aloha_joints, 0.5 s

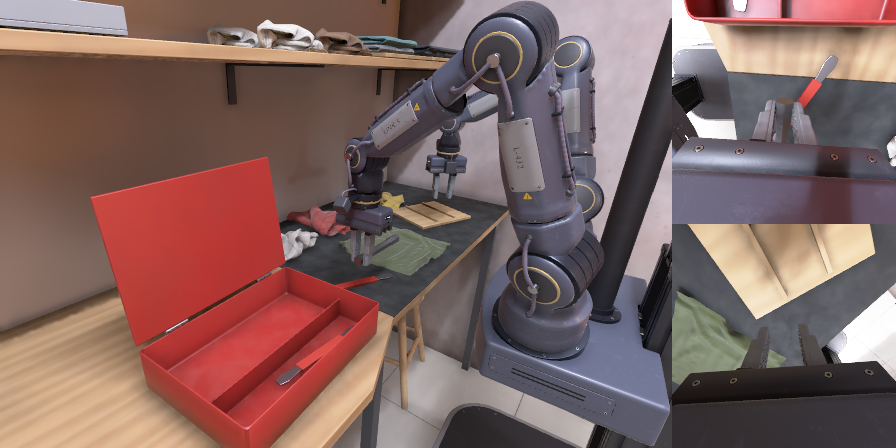R joints -9 14 -18 107 -18 58 52, 407 -292 116, 0 0 -100, -77 -64 0, 34. L joints -14 19 -9 110 -21 55 104, 410 204 98, 0 0 -100, 100 -9 0, 20. Torso joints 441. Base. Camera 57 845 471, 51 -77 -38, -83 -56 2
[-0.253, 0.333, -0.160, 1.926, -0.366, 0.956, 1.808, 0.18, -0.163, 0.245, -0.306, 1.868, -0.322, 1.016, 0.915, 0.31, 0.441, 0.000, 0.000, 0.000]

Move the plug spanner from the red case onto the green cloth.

[-0.458, 0.541, -0.103, 1.866, -0.351, 0.890, 2.111, 0.00, -0.163, 0.245, -0.306, 1.869, -0.322, 1.016, 0.914, 0.31, 0.441, 0.000, 0.000, 0.000]
